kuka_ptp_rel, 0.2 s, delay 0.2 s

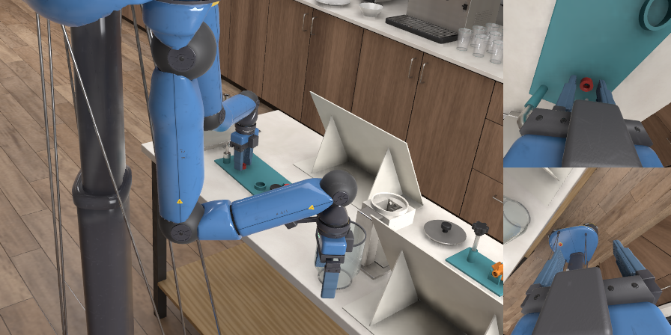R joints 0 -6 118 0 -113 0, 390 -214 193, 0 0 -100, 0 -100 0, 94. L joints 67 7 74 0 -81 -104, 230 571 25, 0 0 -100, -61 -80 0, 40. Torso joints 827. Base. Camera 151 -1296 1067, 5 87 -49, 100 -2 6

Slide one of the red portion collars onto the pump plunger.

L: GRIP(0.3)
